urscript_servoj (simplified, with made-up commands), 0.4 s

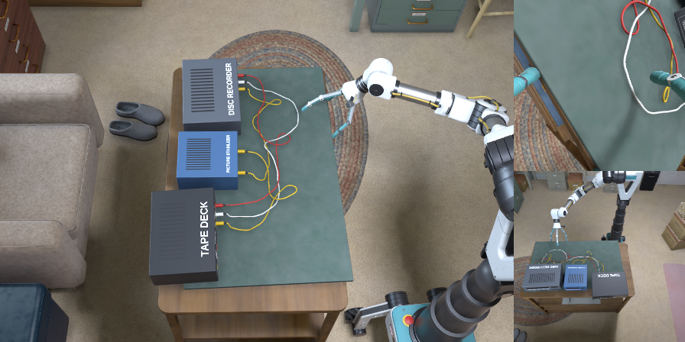R joints -31 45 40 95 66 -59 32, 371 -724 34, 59 -3 -80, 41 -85 33, 169, tips 0 -90 198, 70 40 201, -91 47 194. Torso joints 435. Base. Camera 773 503 1785, -7 -50 -86, -99 10 2
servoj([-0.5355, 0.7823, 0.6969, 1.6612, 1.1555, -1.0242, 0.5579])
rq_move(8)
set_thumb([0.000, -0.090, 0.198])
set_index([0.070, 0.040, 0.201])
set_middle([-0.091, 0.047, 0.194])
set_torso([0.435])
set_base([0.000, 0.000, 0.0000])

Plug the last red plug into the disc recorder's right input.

servoj([-0.5479, 0.7656, 0.7678, 1.5906, 1.2796, -1.0211, 0.4394])
rq_move(29)
set_thumb([0.000, -0.084, 0.200])
set_index([0.072, 0.042, 0.200])
set_middle([-0.072, 0.042, 0.200])
set_base([0.000, 0.000, 0.0008])
